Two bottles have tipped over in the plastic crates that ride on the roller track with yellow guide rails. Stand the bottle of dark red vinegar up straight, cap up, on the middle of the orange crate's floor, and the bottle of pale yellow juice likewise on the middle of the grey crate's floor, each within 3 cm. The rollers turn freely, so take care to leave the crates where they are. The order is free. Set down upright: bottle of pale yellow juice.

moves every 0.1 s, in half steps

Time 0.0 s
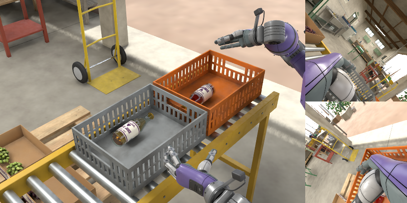C535 R564648561406531515527540588096t515488623i521606624m504606625r487607622e642669572 L526663426510509599600499490096t515512623i521394624m504394625r487393622e594718376

hold
R489500496499494496500t500505501i500495501m500495500r500495500
R470500488498486488500
R455500480499480483500t500504501i500494501m500495500r500495500
R446500475498474478500t500504500i500496500m500495500r500495500
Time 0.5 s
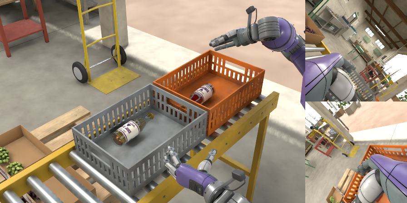C535 R556649557409541504521538590092t515493624i521599626m504601625r488601622e641663572 L526663426510509599600499490096t515512623i521394624m504394625r487393622e594718376

R442502473499470477500t500507501i500497500m500499500
R438504471501470476500t500519502i500491501m500496500r500498500
R435506468503470475500t500505501i500497501m500498500
R437510467504470476500t500495499i500502500m500499500
R435514465505470478500i500505499
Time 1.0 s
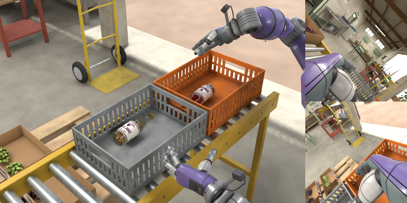C535 R540651548422560481503534594081t515500625i521595626m504597625r488598622e636645568 L526663426510509599600499490096t515512623i521394624m504394625r487393622e594718376

R435518465507470477500
R430522462509470477500
R426528460510468481500e444458466
R423534457513466484500e438472465
R422542458515466487500
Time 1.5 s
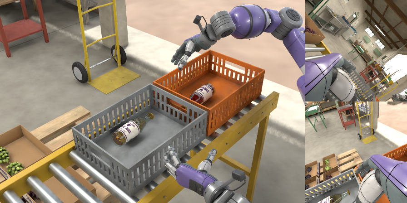C535 R521659537443576468481525595085t515497624i521597625m504597625r488598622e623631559 L526664426510509599600499490096t515512623i521394624m504394625r487393622e594718376

R422548458515468493500
R419554458516466497500
R419560460516466500500
R420566465514466504500
R421570469512466508500
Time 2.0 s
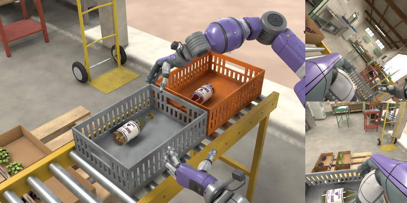C535 R500675526455581463452513587085t515497624i521597625m504597625r488598622e606631550 L526663426510509599600499490096t515512623i521394624m504394625r487393622e594718376

R422574474509466511500
R423576475507466512500e444548479
R425578478506468511500e445556477
R433572485503472510500
R448556490502478509500
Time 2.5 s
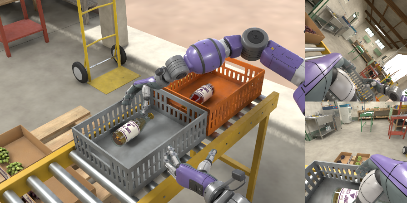C535 R480695520460580455429504570085t515497624i521597625m504597625r488598622e591643543 L526663426510509599600499490096t515512623i521394624m504394625r487393622e594718376

R468534495502488506500
R486514499501496504500
R497504500
hold
hold
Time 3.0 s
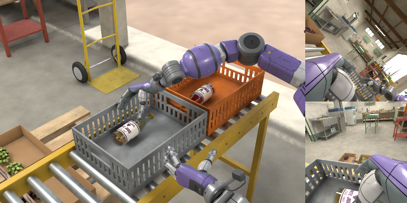C535 R478698519460579454426502567085t515497624i521597625m504597625r488598622e588647541 L526663426510509599600499490096t515512623i521394624m504394625r487393622e594718376

R502518499
R503546495500498500500
R503568495
R503582497500498497500
R502574499
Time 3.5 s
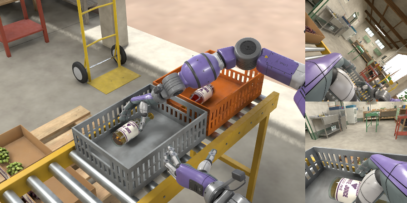C535 R478713518461580454425502566085t515497624i521597625m504597625r488598622e586651540 L526663426510509599600499490096t515512623i521394624m504394625r487393622e594718376

R500560500e489534496
R500540500
R500528500
R500514500
R500506500
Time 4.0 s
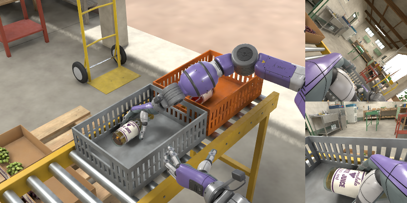C535 R478721518461580454425502566086t515497624i521597625m504597625r488598622e584657539 L526663426510509599600499490096t515512623i521394624m504394625r487393622e594718376

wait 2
Rt500503500i500497500m500497500r500497500
Rt500509500i500491500m500491500r500491500
Rt500512500i500488500m500488500r500488500
Rt500511500i500501500m500488500r500488500
Rt500511500m500488500r500488500
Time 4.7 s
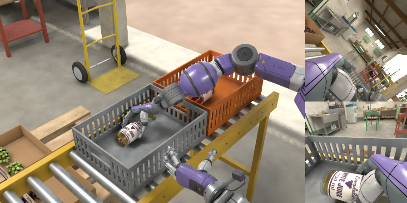C535 R478721518461580454425502566064t515508625i521588626m504585625r488585622e584657539 L526663426510509599600499490096t515512623i521394624m504394625r487393622e594718376

Rt500498500m500488500r500488500
Rt500499500i500499500m500499500r500501500
Rt501515499i500489501m500498499r500505500
Rt502533494i500481500m500497498r500505500
Rt502536492i499479499m500489497r500501500
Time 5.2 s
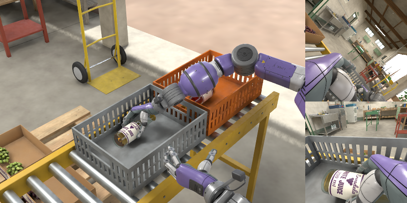C535 R478722518461580454425502566054t516515625i521585626m504584626r488582622e584657539 L526663426510509599600499490096t515512623i521394624m504394625r487393622e594718376

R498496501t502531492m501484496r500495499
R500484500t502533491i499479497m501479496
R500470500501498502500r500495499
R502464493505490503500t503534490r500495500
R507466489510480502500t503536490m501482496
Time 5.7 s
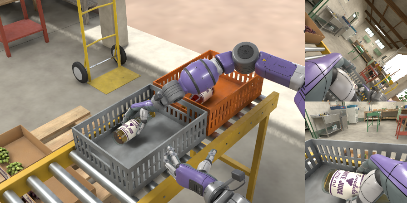C535 R478717518462580454423500564052t515515625i520583626m503581626r487578621e585655540 L526663426510509599600499490096t515512623i521394624m504394625r487393622e594718376

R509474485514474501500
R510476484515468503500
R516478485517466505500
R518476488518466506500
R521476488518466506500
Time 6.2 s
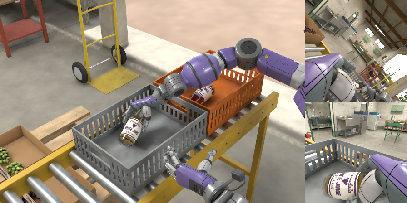C535 R482712514473586457408490539052t515515625i521584626m503580626r487576621e588652543 L526663426510509599600499490096t515512623i521394624m504394625r487393622e594718376

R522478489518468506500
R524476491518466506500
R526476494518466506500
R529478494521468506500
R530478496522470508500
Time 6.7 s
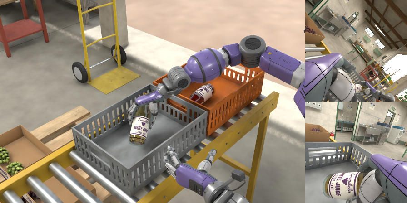C535 R489707512480592466402481507052t515515625i521584626m503580626r487576621e593653548 L526663426510509599600499490096t515512623i521394624m504394625r487393622e594718376

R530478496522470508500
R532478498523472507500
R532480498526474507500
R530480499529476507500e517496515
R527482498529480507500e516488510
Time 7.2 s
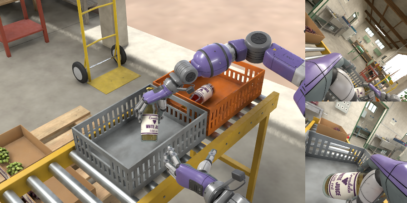C535 R497702512480596483406476477052t515515625i521584626m503580626r487576621e598651553 L526663426510509599600499490096t515512623i521394624m504394625r487393622e594718376

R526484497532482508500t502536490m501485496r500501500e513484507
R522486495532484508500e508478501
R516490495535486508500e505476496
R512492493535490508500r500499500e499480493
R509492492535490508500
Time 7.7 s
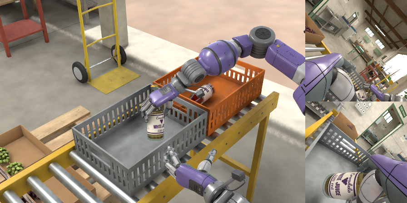C535 R502700512473596511412480457052t515515625i521584626m503580626r487576621e601646553 L526664426510509599600499490096t515512623i521394624m504394625r487393622e594718376

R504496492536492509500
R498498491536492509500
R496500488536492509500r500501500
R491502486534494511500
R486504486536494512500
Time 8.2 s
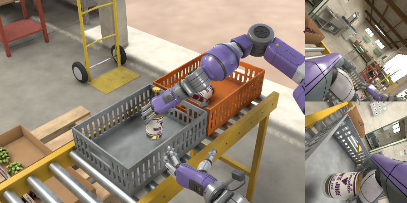C535 R501700511463584539417489445052t515515625i521584626m503580626r487576621e597642548 L526663426510509599600499490096t515512623i521394624m504394625r487393622e594718376

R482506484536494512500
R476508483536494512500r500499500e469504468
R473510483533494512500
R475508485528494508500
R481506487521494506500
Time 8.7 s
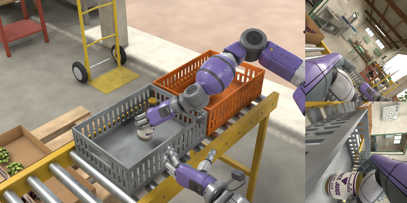C535 R494702507452564560421499439052t516515625i521584626m503580626r487575621e588642539 L526664426510509599600499490096t515512623i521394624m504394625r487393622e594718376

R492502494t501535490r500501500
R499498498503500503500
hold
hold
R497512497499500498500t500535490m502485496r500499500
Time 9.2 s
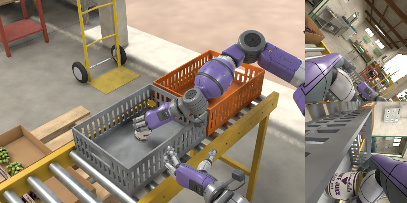C535 R492703507450560563422500438051t516515625i521584626m503580626r487576621e587643537 L526663426510509599600499490096t515512623i521394624m504394625r487393622e594718376

R496528495497500497500
R496532495497500497500
R497524497
R500520497r500501500
R502522499
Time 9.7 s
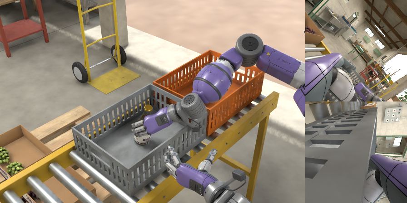C535 R491708506450561562422500438052t511516624i521584626m504581626r487576621e585646536 L526663426510509599600500490096t515512623i521394624m504394625r487393622e594718376

Rt505535490r500499500
Rt508535490m501483495r501497500
hold
hold
R504520502t505519497i500491499m501492498r500499500
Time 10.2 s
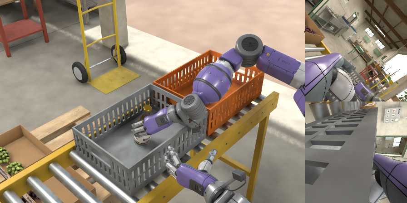C535 R491708506450561562422499438052t510515624i521583625m503580625r487576622e585646536 L526663426510509599600499490096t515512623i521394624m504394625r487393622e594718376

Rt499500500i500501500m500500501r500501500
Rt500499500m500501500r500502500
R503518500t501499500i500501500m501501500r500502500
Rt502500500i500502500m500502500r500502500
Rt501499500i500503500m500503500r500503500
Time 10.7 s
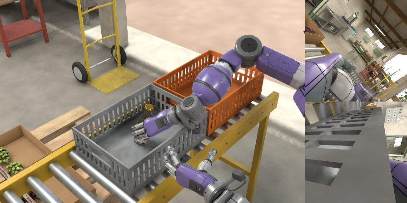C535 R491710506451562562422500438058t509512624i521586625m503584626r487579622e584647536 L526663426510509599600499490096t515512623i521394624m504394625r487393622e594718376

Rt504490500i500508500m500508500r500510500
Rt506484500i500512500m501512500r500515500
Rt505485500i500511501m501513500r500515500
Rt503493500i500507500m500506499
Ri500501499
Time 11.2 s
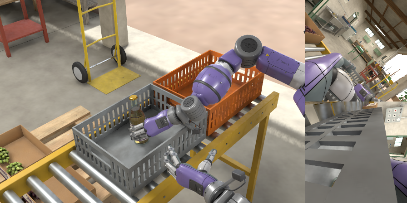C535 R491711506451562562422500438088t515495624i521600626m504597625r487597622e584647536 L526663426510509599600499490096t515512623i521394624m504394625r487393622e594718376

Ri500498500
R500482500i500498499e505498506
R497450500t500501500i500498500
R496418501498500501500
R495398504495502504500
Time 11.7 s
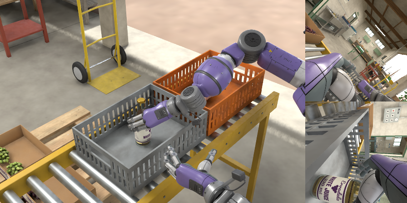C535 R491698506451562561422499438085t515496624i521597625m504597625r487597622e586642536 L526663426510509599600499490096t515512623i521394624m504394625r487393622e594718376

R498394510491508508500e526458510
R500396518484514515500e528472518
R503402529481520524500e530484527
R512416534482522525500
R522426539482524525500
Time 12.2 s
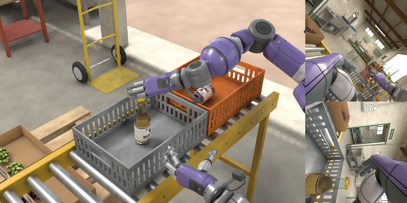C535 R492672513449562559415476453085t515497624i521597625m504597625r487597622e594635542 L526663426510509599600499490096t515512623i521394624m504394625r487393622e594718376

R529442546483524524500
R537456552484526521500
R548468559487532519500
R556484565489534514500e533512535
R561500569491534508500e533518535
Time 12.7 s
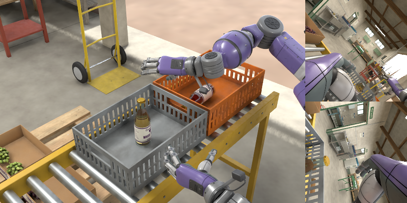C535 R505663528455562564412456481085t515497624i521597625m504597625r487597622e604635551 L526663426510509599600499490096t515512623i521394624m504394625r487393622e594718376

R567512572491536502500e534516532
R569524572491538495500e531516529
R568532571491536489500
R564540569489534483500
R557544564489532480500
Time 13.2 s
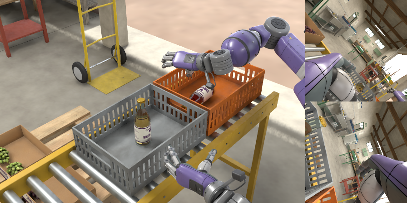C535 R524671548482571568409463515085t515497624i521597625m504597625r487597622e613640559 L526663426510509599600499490096t515512623i521394624m504394625r487393622e594718376

R555544561488530479500
R548544556485528476500
R546544553483528475500
R542542551484526477500
R538542549483524475500e509520511
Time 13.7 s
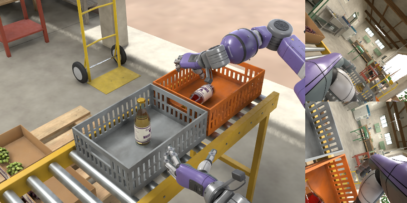C535 R538683562515580558410486542085t515497624i521597625m504597625r487597622e618644563 L526663426510509599600499490096t515512623i521394624m504394625r487393622e594718376

R535540546481524477500
R531542544479522478500
R530540543478522476500
R526540541477522478500
R521534535479520481500
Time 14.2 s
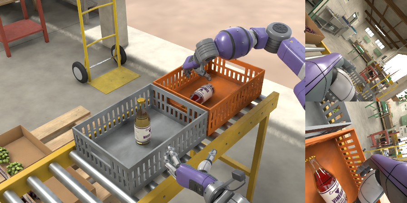C535 R548694573543584534422515560085t515497624i521597625m504597625r487597622e618647564 L526663426510509599600499490096t515512623i521394624m504394625r487393622e594718376

R514526527483516485500
R507516515490508490500
R502506506
hold
R500500500500502500500
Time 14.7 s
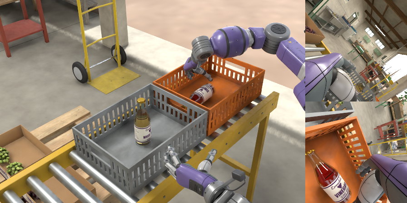C535 R549697576549583526426524563085t515497624i521597625m504597625r487597622e617648564 L526663426510509599600499490096t515512623i521394624m504394625r487393622e594718376

hold
R500500500500500500500
R502514499501500502500
R505542496500502503500
R505568496500502503500
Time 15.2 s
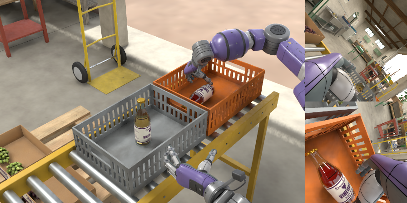C535 R550703575549583525427523564085t515497624i521597625m504597625r487597622e617649564 L526663426510509599600499490096t515512623i521394624m504394625r487393622e594718376

R503580497500502503500e499526506
R502578499e498526504
R502562499
R500542500
R500528500
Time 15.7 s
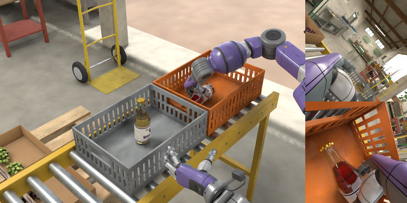C535 R550720575548584525427523565085t515497624i521597625m504597625r487597622e616654565 L526663426510509599600499490096t515512623i521394624m504394625r487393622e594718376

R500516500
R500508500
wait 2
Rt500504500i500497500m500497500r500498500
Rt500510500i500492500m500491500r500492500
Rt500513500i500488500m500487500r500489500
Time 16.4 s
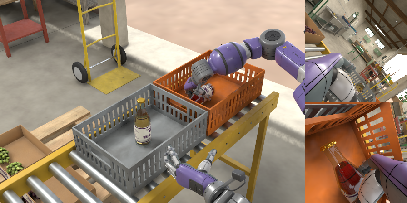C535 R550721575548584525427523565077t515501624i521593625m504593625r487594622e616655565 L526663426510509599600499490096t515512623i521394624m504394625r487393622e594718376

Rt500513500i500488500m500488500r500489500
Rt500512500i500488500m500488500r500488500
Rt500511500i500488500m500501500r500488500
Rt500506500i500498500m501500500r500496500
Rt501522497i500492499m501496499r501498499
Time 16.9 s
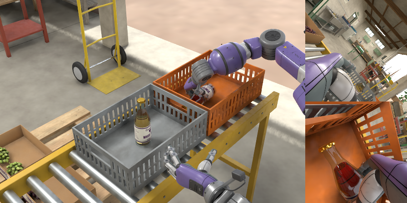C535 R550721575548584525427523565057t515510625i521581626m504583625r487580622e616655565 L526663426510509599600499490096t515512623i521394624m504394625r487393622e594718376

Rt502536492i500484497m500490498r501496499
Rt502538490i500480496m500490498
R500498500t502539490i500477496m500487498
R500486500t502538490
R500472500
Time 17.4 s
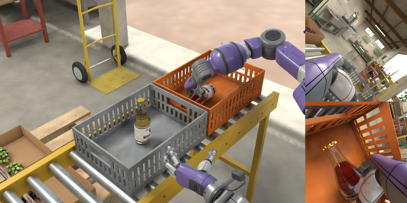C535 R550720575548584525427523565054t516513624i521582625m504582625r488580622e616654565 L526664426510509599600499490096t515512623i521394624m504394625r487393622e594718376

R498454501495504507500
R497442503487506513500
R498438507480508519500
R498438507478512523500
R501442507478512523500
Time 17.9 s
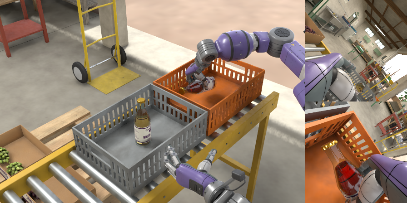C535 R549705576535593508429521567054t517513624i521582625m504582625r488580622e624654568 L526663426510509599600499490096t515512623i521394624m504394625r487393622e594718376

R501444507476512525500
R504450507476512525500
R504456507479512525500
R504460507480512526500
R506462508479512528500
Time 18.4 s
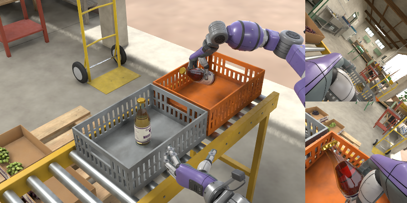C535 R549694577511598484431519570054t516513624i521582625m504582625r487580622e634658571 L526663426510509599600499490096t515512623i521394624m504394625r487393622e594718376

R506468508479512528500
R506474508480512526500
R509478508482514528500
R511482507483514530500
R512488506484512528500t500538489
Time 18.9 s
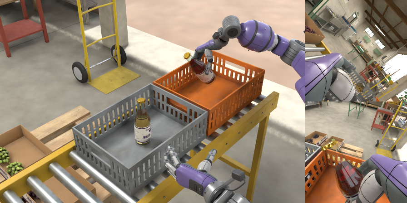C535 R550688578482593468436514575054t516513624i521582625m504582625r487580622e644669572 L526663426510509599600499490096t515512623i521394624m504394625r487393622e594718376

R513494507483512530500e543544499
R516500507483514530500e545548495
R518506506486514530500
R518510506487514531500
R521516506486514530500
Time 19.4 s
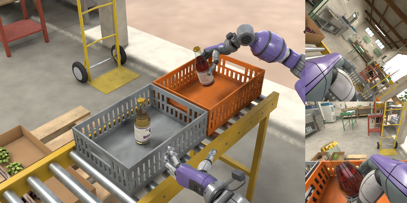C535 R554690580453578460443508582054t513513624i521581625m504582626r487580622e656684570 L526663426510509599600499490096t515512623i521394624m504394625r487393622e594718376

R522520505488512530500t504538490
R524528504490512532500
R527534504490514532500
R527536504490514529500
R524534501492510525500
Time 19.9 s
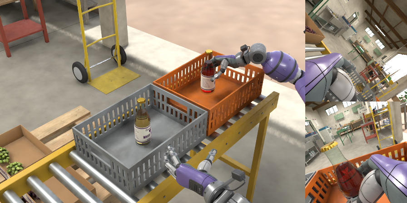C535 R559698581428557460453501588054t514513624i521581625m504582626r487580622e669704559 L526663426510509599600499490096t515512623i521394624m504394625r487393622e594718376

R518526500495506519500
R510514500498504510500
Rt505538490i499478496
R503498500
hold
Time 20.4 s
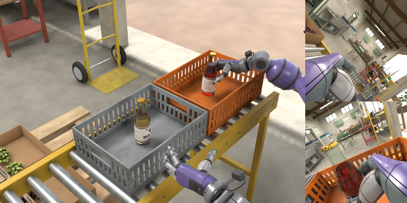C535 R561701581423551461455499589054t514513624i520581625m504582626r487580622e673710554 L526663426510509599600499490096t515512623i521394624m504394625r487393622e594718376

R501500502
R500514500500500497500
R500528500502500496500
R500532500502500496500
R500526500502500496500
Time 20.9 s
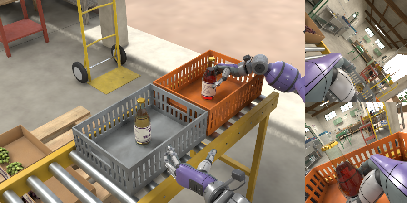C535 R561707581425554462455500589054t514513624i520581625m504582626r487580622e674711553 L526663426510509599600499490096t515512623i521394624m504394625r487393622e594718376

R502518499t505538489
R502514499
hold
hold
hold
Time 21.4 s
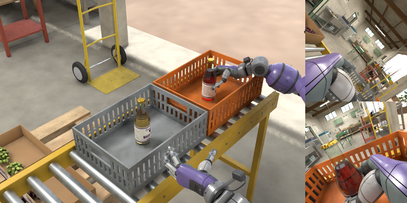C535 R561708581425554462455499589054t518513624i521581625m504581625r488579621e674712552 L526663426510509599600499490096t515512623i521394624m504394625r487393622e594718376

R500512500t500520497i499488499m500494499r500498500
Rt499500500i500499500m500500501r500501500
Rt499499500i500501500m500501500
R500510503t499500500i500502500m500502500r500502500
Rt499500500i500503500m500503500r500503500
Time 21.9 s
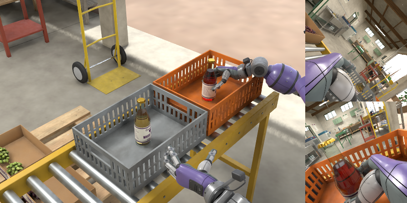C535 R561710581425554462455500589059t518509624i521583625m505583626r488580621e674712552 L526663426510509599600499490096t515512623i521394624m504394625r487393622e594718376

Rt499499500i500503500m500503500r500504500
Rt498492500i500508500m500508500r500508500
Rt497487499i500512500m500512500r500513500
Rt498488500i500513500m500513500r500513500
Rt499494500i500507500m500507500
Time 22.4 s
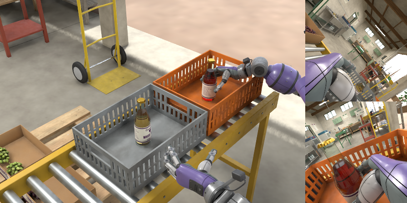C535 R561710581425554462455500589087t516496624i521598626m504598626r487596622e674712552 L526663426510509599600499490096t515512623i521394624m504394625r487393622e594718376

Ri500501500m500501499
hold
R504488502
R512464508
R523440515
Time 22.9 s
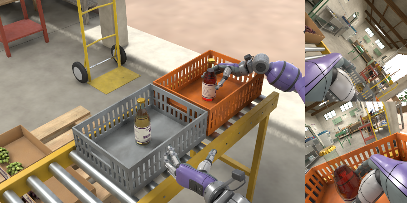C535 R563705583425554462455500589087t516496624i521598626m504597625r487597622e675711553 L526663426510509599600499490096t515512623i521394624m504394625r487393622e594718376

R532426520t499501500
R539422525
R544420529502498499500
R548424528
R548426528
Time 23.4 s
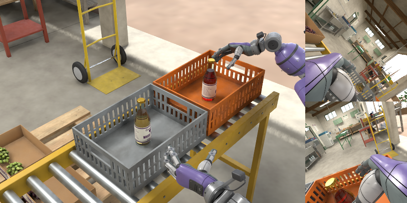C535 R575684590426555462454500589086t515496624i521598626m504597625r488597622e676703557 L526663426510509599600499490096t515512623i521394624m504394625r487393622e594718376

R543432524503500500500
R536444519
R524462511
R511484504500498500500
hold
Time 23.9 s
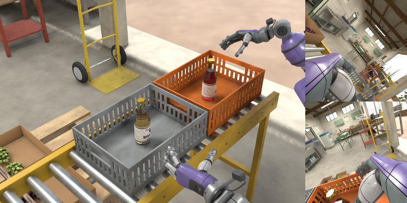C535 R582673593426555462453498588086t515496624i521598626m504597625r488597622e676699560 L526663426510509599600499490096t515512623i521394624m504394625r487393622e594718376

hold
hold
hold
hold
hold
